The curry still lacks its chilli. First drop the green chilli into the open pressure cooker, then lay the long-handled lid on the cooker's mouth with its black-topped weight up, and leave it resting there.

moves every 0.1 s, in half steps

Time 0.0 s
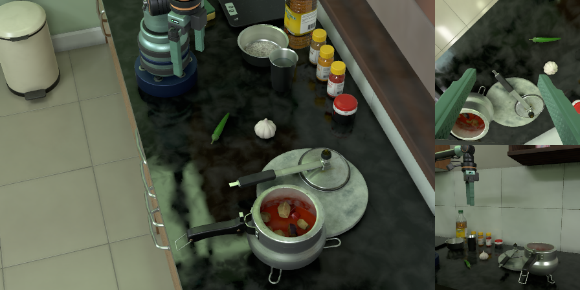C548 R479764547500600500549500587080

R500500500500500500470
R500504500500504500500
R500512500500508500500
R500524500500516500500
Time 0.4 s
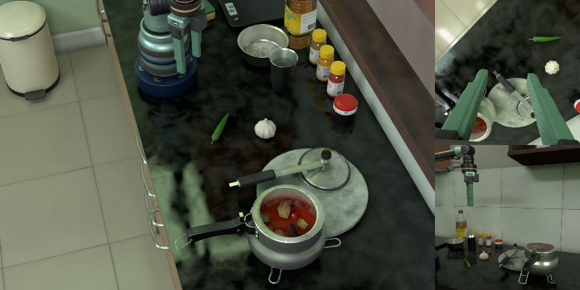C548 R479766547500600500553500585050

R500536500500526500500
R500546500500532500500
R500550500500536500500
R500550503500536500500
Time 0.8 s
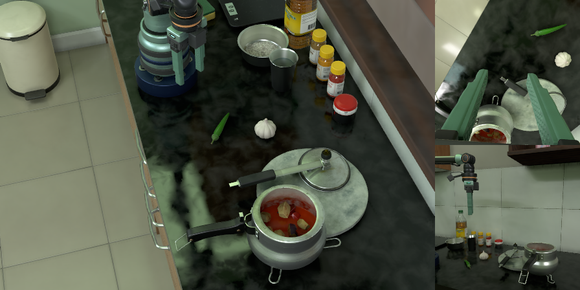C548 R479776547500600500573500569050

R502552504500536500500
R505554506500536500500
R507554510500536500500
R506556515500536500500
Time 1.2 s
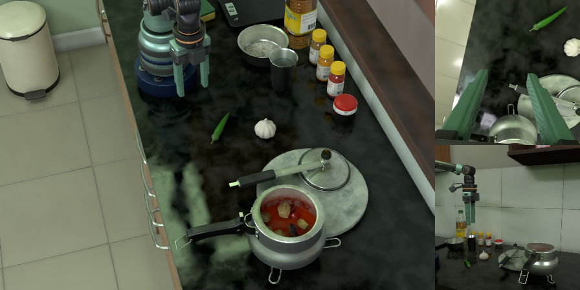C548 R480788549500600500589500546050

R508558519500536500500
R512558524500536500500
R516560529500536500500
R519564534500536500500
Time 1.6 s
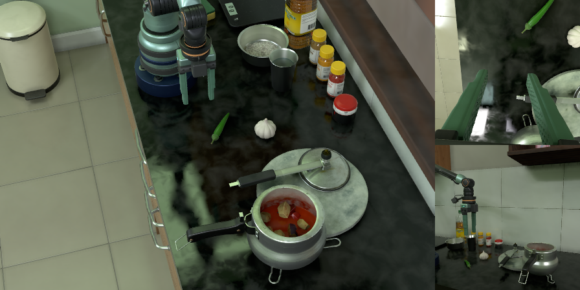C548 R483801555500600501598500520050

R522566541500538500500
R524568545500538500500
R525568546498536499500
R524570548500536500500
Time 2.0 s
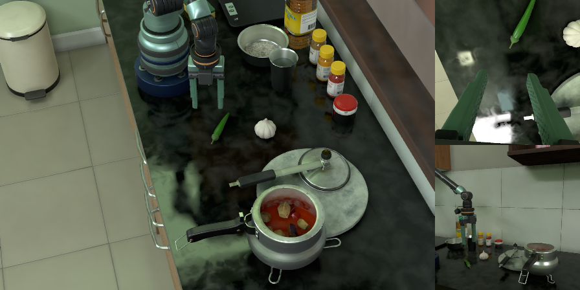C548 R487815563500600500600500495050

R524570548500538500500
R524566545500536500500
R523562542500534500500
R518552536500528500500
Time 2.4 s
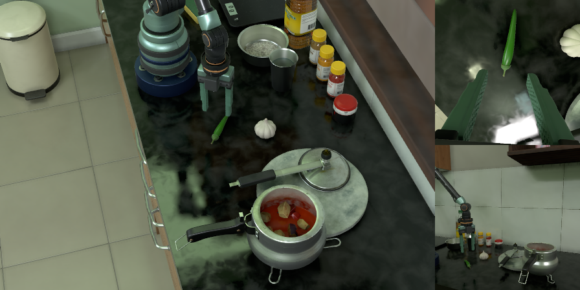C548 R493831574500600500594500466050

R512534524500518500500
R508518513500510500500
hold
hold
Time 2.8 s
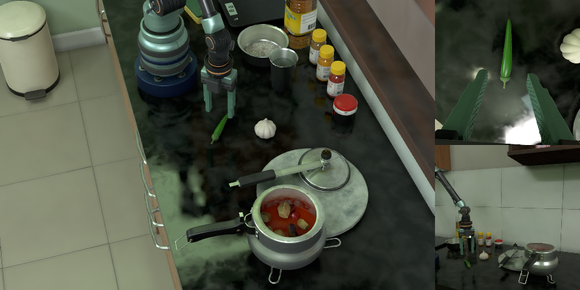C548 R494834577500600500592500460050

R500502500500500500488
R500510500
R497522500
R498538499
